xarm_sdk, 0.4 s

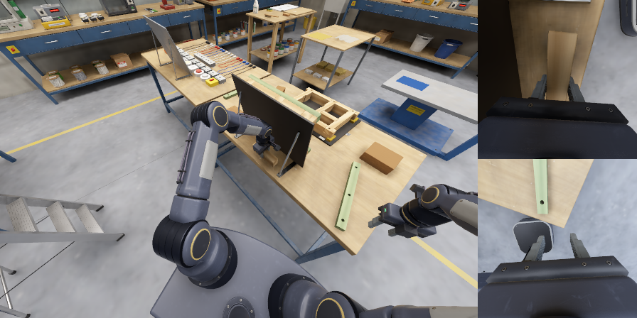R 383 -338 192, 0 0 -100, 0 -100 0, 51. L 640 157 47, 22 -10 -97, -88 41 -24, 38. Base. Head 26 53. Camera 41 32 773, 54 26 -80, 43 -90 0
right.set_servo_cartesian([382.9, -337.6, 191.8, -180.0, -0.2, -0.2])
right.set_gripper_position(393)
left.set_servo_cartesian([640.0, 157.0, 47.5, -165.9, 0.1, -115.1])
left.set_gripper_position(292)
base.move(0.0, 0.0, 0.0)
head.move(25.7, 52.6)

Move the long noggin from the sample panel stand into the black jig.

right.set_servo_cartesian([382.4, -337.6, 192.1, -179.9, -0.2, -0.2])
left.set_servo_cartesian([633.7, 159.8, 76.1, -165.8, 0.1, -115.1])
left.set_gripper_position(214)
base.move(0.1, 0.2, 0.0)
head.move(25.8, 52.7)
